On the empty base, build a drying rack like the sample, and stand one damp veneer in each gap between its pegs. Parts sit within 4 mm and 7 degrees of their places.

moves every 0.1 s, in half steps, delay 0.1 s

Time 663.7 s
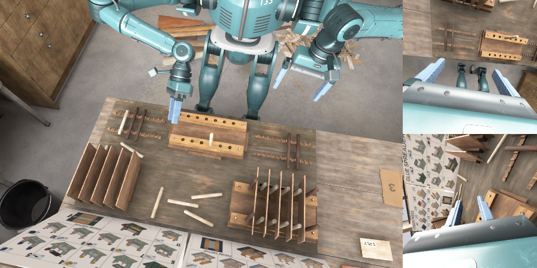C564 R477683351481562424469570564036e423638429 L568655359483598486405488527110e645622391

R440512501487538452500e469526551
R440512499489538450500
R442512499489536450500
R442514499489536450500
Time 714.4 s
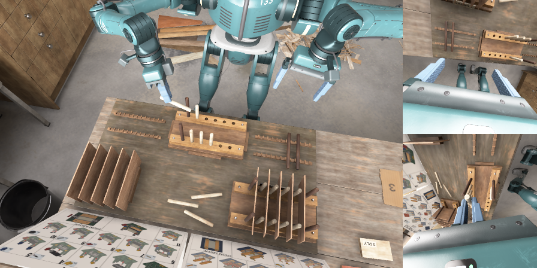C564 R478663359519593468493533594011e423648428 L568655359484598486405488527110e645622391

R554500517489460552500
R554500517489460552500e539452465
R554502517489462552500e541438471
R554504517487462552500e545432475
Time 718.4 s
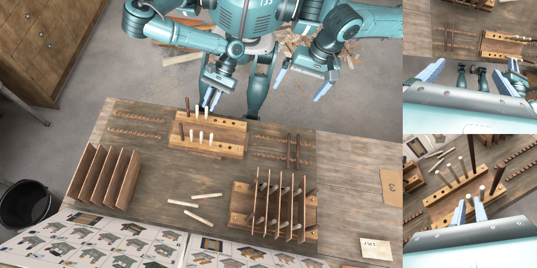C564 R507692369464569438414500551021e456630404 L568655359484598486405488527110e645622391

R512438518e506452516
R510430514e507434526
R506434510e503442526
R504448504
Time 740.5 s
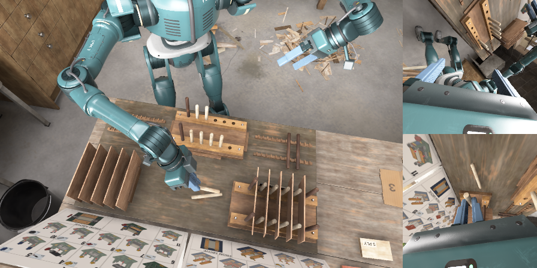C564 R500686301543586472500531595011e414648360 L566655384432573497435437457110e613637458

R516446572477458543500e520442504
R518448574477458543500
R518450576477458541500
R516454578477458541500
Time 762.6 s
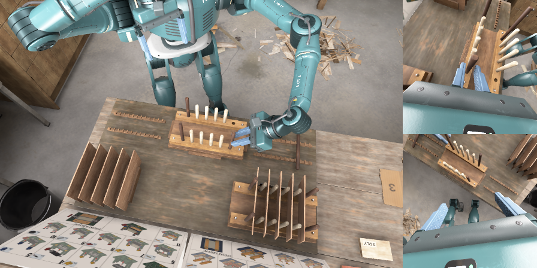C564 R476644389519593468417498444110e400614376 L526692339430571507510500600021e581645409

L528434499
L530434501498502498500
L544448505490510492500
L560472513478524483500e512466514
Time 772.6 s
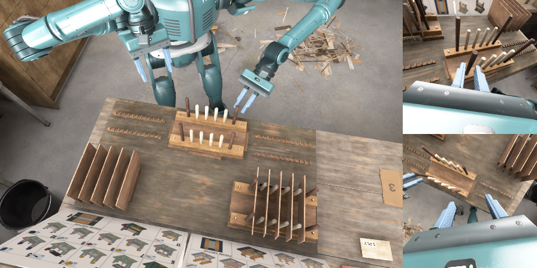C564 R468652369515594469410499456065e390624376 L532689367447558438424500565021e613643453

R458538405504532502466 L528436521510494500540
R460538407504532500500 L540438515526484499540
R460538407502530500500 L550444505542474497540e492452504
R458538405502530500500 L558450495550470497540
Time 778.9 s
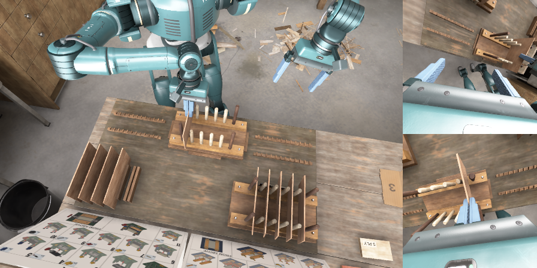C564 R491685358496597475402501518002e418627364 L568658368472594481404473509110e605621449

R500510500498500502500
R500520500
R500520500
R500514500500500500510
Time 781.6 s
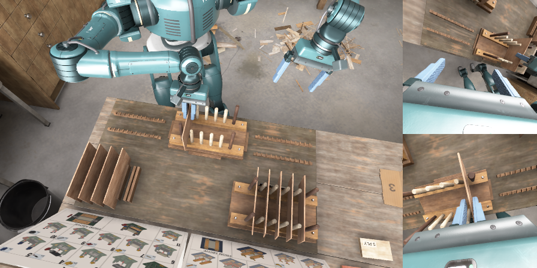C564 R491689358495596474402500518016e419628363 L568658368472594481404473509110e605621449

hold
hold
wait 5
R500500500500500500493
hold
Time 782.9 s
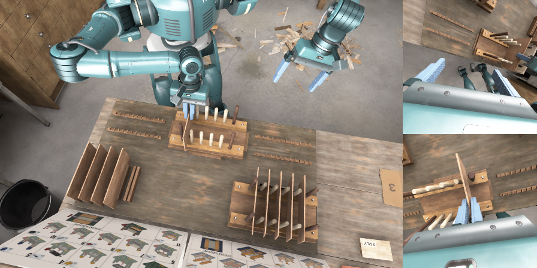C564 R491689358495596474402500518008e419628363 L568658368472594481404473509110e605621449

hold
hold
hold
hold
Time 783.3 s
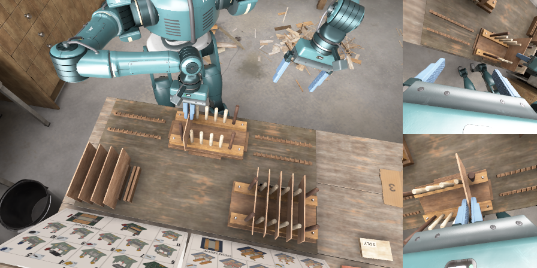C564 R491689358495596474402500518008e419628363 L568658368472594481404473509110e605621449

hold
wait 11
R500500500500500500508
hold
hold
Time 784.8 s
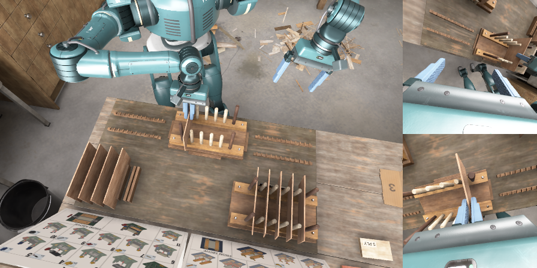C564 R491689358495596474402500518010e419628363 L568658368472594481404473509110e605621449

hold
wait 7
R500480500
R500456500500500500510
R498438498
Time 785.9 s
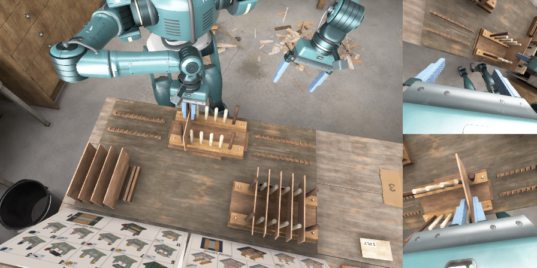C564 R491687358495596474402500518016e419628363 L568658367472594481404473509110e605621449

R492434492
R471440473
R447452455e446486519
R427468440
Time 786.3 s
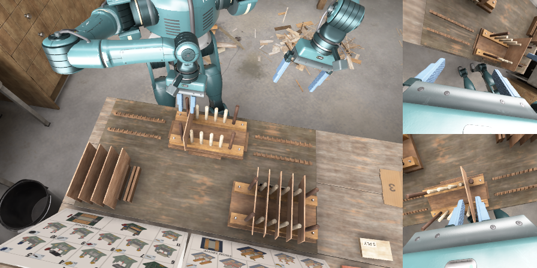C564 R488674356495596474402500518026e415623365 L568658368472594481404473509110e605621449

R420484434
R418496432
R418504432
R418510432
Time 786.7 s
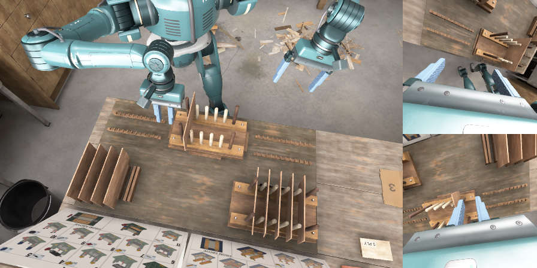C564 R472669342495597474402500518026e401625369 L568658368472594481404473509110e605621449

R418514432
R418518434
R420522434e462518519
R422528434
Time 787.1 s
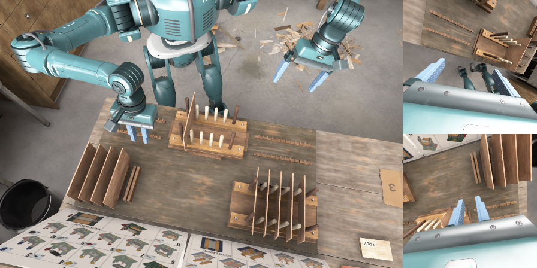C564 R455672327495597475402500518026e390632373 L568658368472594481404473509110e605621449

R423534436
R429544442
R439550453
R459548469
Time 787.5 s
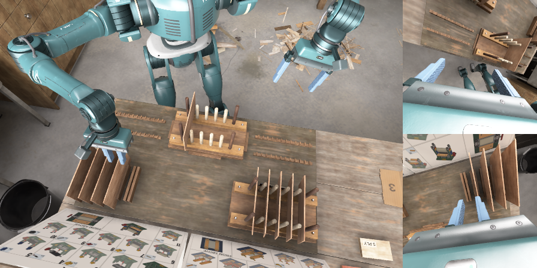C564 R439679314495597475402500518026e384636376 L568658368472594481404473509110e605621449

R480538484
R494522494
R498510498
hold
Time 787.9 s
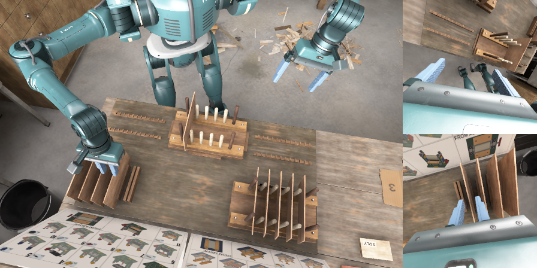C564 R433688309495597475402500518026e382640376 L568658368472594481404473509110e605621449

hold
hold
R502518498500500498497
R504536496500498498497
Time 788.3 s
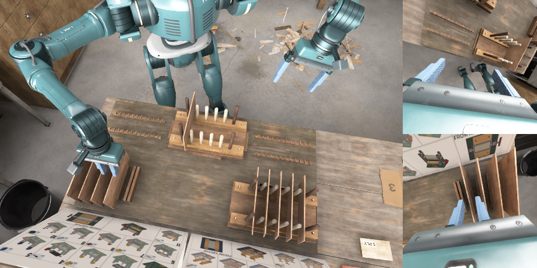C564 R433688309495597474402500518026e382640376 L568658368472594481404473509110e605621449

R502540498
R502534500
R500524500
R500516500500500500477
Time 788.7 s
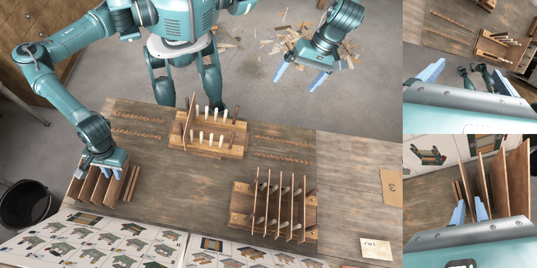C564 R433696308496597474401500517023e382642376 L568658368472594481404473509110e605621449

R500508500
R500504500
R500502500
hold
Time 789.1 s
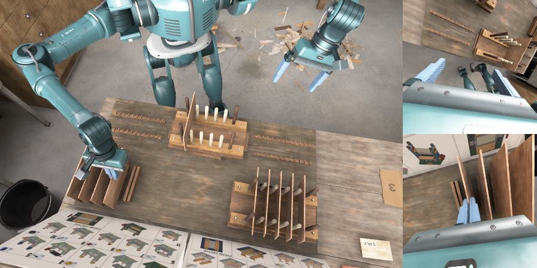C564 R433698308496597474401501517002e382643376 L568658368472594481404473509110e605621449

hold
R500482500
R502458500
R504434502e506470500
R510424506
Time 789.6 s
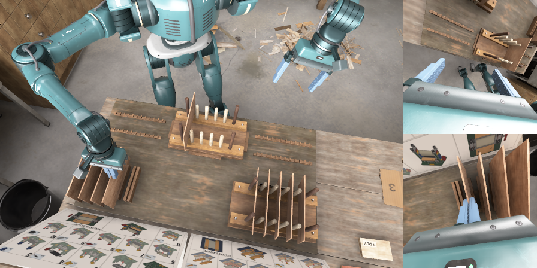C564 R433694308496597475401501517002e382642376 L568658367472594481404473509110e605621449

R528420517
R547424531
R563430541
R569436548
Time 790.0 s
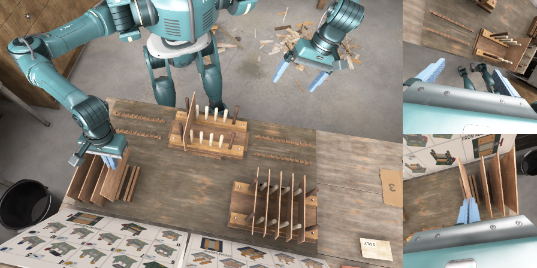C564 R439677312496597474401501517002e385635375 L568658368472594481404473509110e605621449

R571444552
R575448552
R577452552
R579454554e548460489
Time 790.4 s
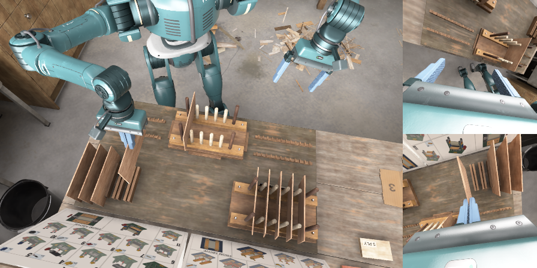C564 R454665323496596474402500517002e391629373 L568658368472594481404473509110e605621449

R579460556e550460491
R581464556e556464489
R583468558502500500500e560466489
R585474558e566468492
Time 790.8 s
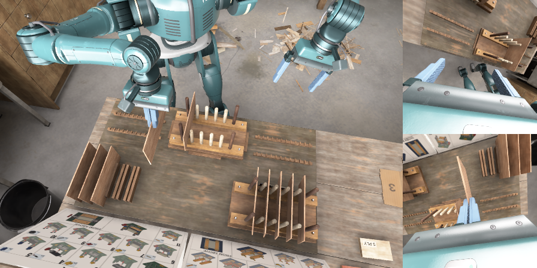C564 R470656335495596474402500517002e402621371 L568658368472594481404473509110e605621449

R585484558e568472494
R585494558e568476496
R579514556
R571538552500502500500
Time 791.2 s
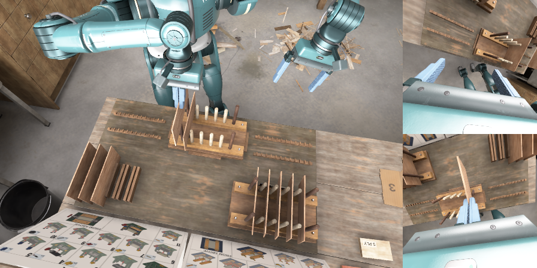C564 R488653348495597475402500517002e417614369 L568658368472594481404473508110e605621449

R547560535
R524572519
R506576506
R500572502
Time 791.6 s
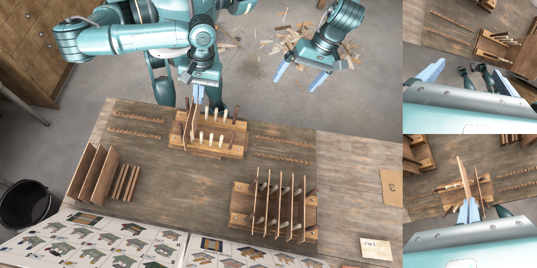C564 R499664356495597474402500518002e427617367 L568658368472594481404473509110e605621449

R500570500
R500568500e500524490
R500558500
R500542500
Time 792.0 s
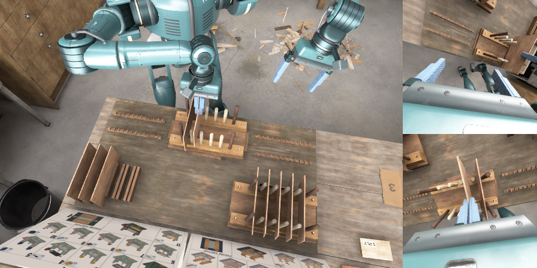C564 R499679356495597475402500518002e427623364 L568658368472594481404473509110e605621449

R500522500
R500508500
hold
hold
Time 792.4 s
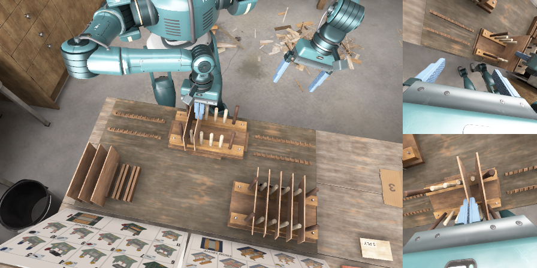C564 R499685356495597475402500518002e427625363 L568658368472594481404473509110e605621449

hold
R498510500498498500500
R498518498
R498518498
R500512498500500500510
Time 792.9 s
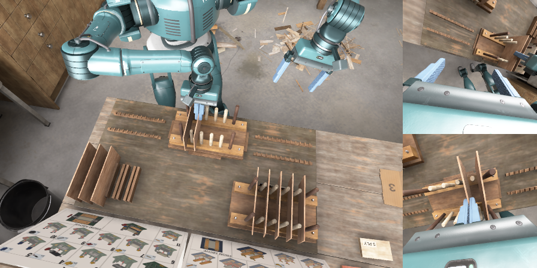C564 R499687356496596474401500517002e427626363 L568658368472594481404473509110e605621449

R500506500500500500507
hold
hold
hold
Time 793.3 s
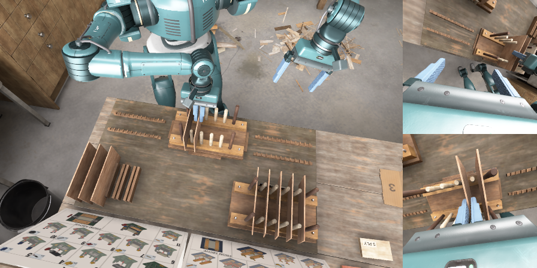C564 R499689356496596474401500517007e427627363 L568658368472594481404473509110e605621449

hold
hold
hold
hold
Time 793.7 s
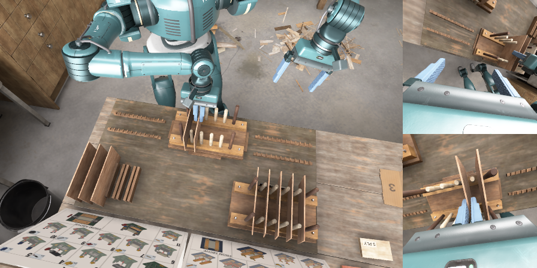C564 R499689356496596474401500517007e427627363 L568658368472594481404473509110e605621449

hold
hold
hold
hold
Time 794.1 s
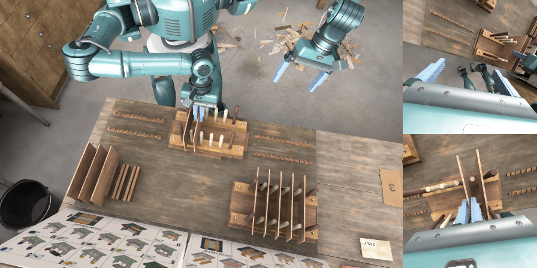C564 R499689356496596474401500517007e427627363 L568658368472594481404473509110e605621449

hold
hold
hold
hold
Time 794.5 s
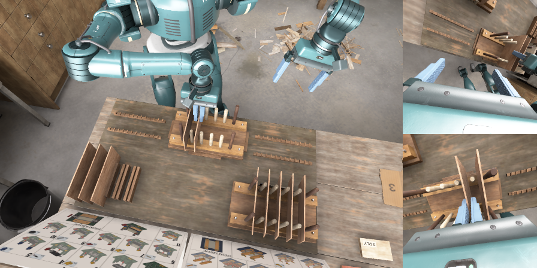C564 R499689356496596474401500517007e427627363 L568658368472594481404473509110e605621449

hold
hold
hold
hold
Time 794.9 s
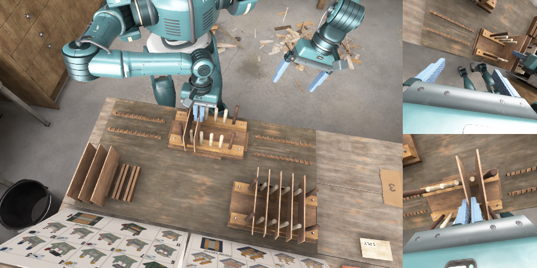C564 R499689356496596474401500517007e427627363 L568658368472594481404473509110e605621449

hold
hold
hold
hold
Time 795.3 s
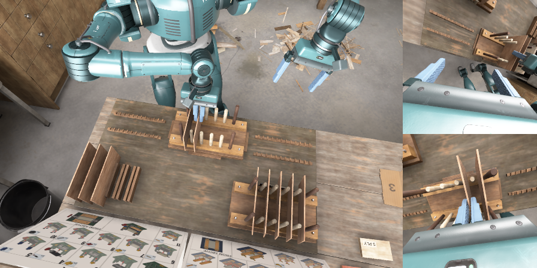C564 R499689356496596474401500517007e427627363 L568658368472594481404473509110e605621449

hold
hold
hold
hold
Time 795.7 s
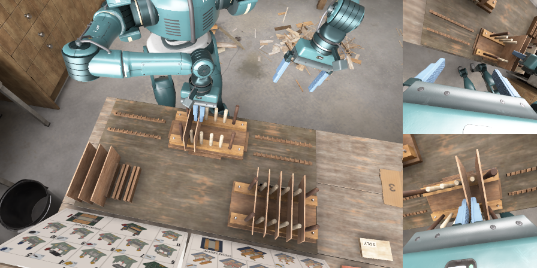C564 R499689356496596474401500517007e427627363 L568658368472594481404473509110e605621449

hold
hold
hold
hold
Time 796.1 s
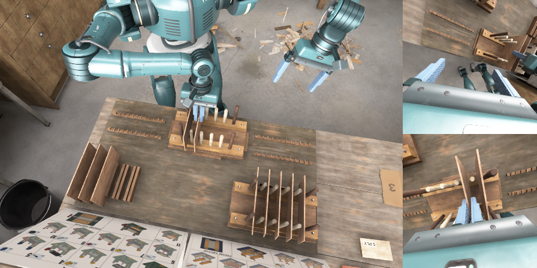C564 R499689356496596474401500517007e427627363 L568658368472594481404473509110e605621449

hold
hold
hold
hold
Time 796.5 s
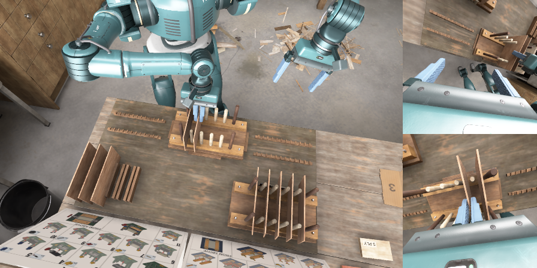C564 R499689356496596474401500517007e427627363 L568658368472594481404473509110e605621449

hold
hold
hold
R500500500500500500509
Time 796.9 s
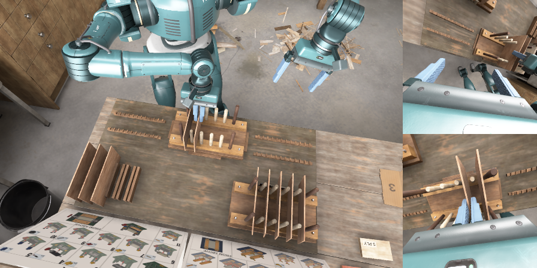C564 R499689356496596474401500517007e427627363 L568658368472594481404473509110e605621449

hold
hold
hold
hold
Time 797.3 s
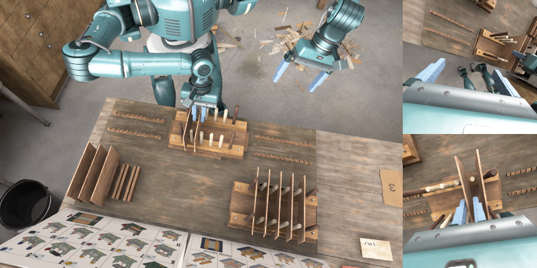C564 R499689356496596474401500517016e427627363 L568658368472594481404473509110e605621449

hold
hold
hold
hold
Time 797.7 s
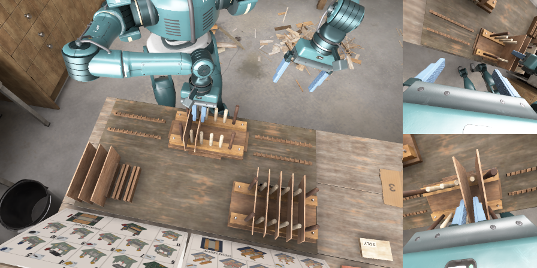C564 R499689356496596474401500517016e427627363 L568658368472594481404473509110e605621449

hold
hold
R500500500500500500492
hold
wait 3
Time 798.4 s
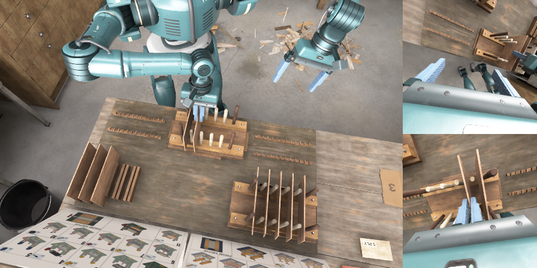C564 R499689356496596474401500517007e427627363 L568658368472594481404473509110e605621449

hold
hold
hold
hold
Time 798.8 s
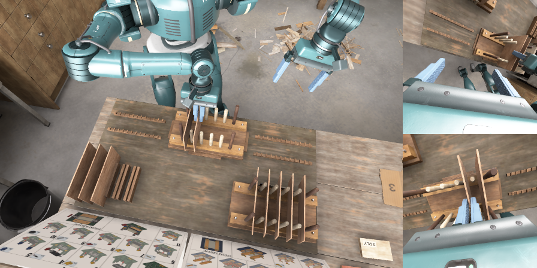C564 R499689356496596474401500517007e427627363 L568658368472594481404473509110e605621449

hold
hold
hold
hold
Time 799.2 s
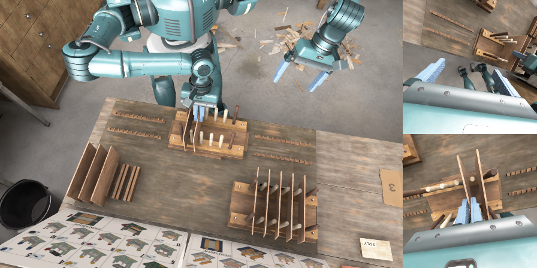C564 R499689356496596474401500517007e427627363 L568658368472594481404473509110e605621449

hold
hold
hold
hold
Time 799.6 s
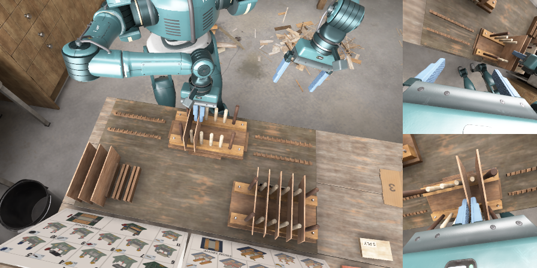C564 R499689356496596474401500517007e427627363 L568658368472594481404473509110e605621449

hold
hold
hold
hold
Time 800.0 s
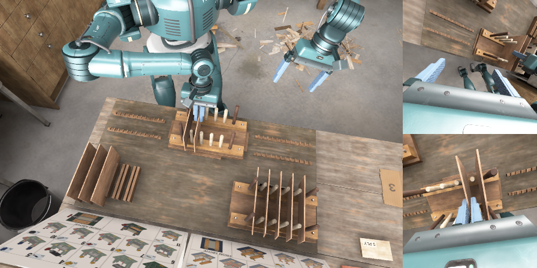C564 R499689356496596474401500517007e427627363 L568658368472594481404473509110e605621449

hold
hold
R500500500500500500509
hold
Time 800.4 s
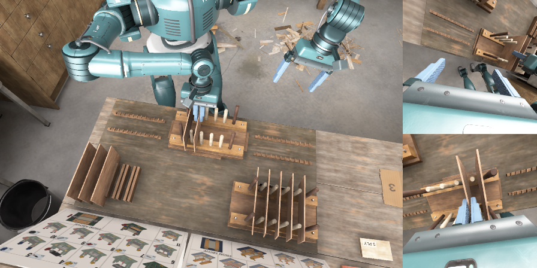C564 R499689356496596474401500517007e427627363 L568658368472594481404473509110e605621449

hold
hold
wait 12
R500478500
R500456500500500500510
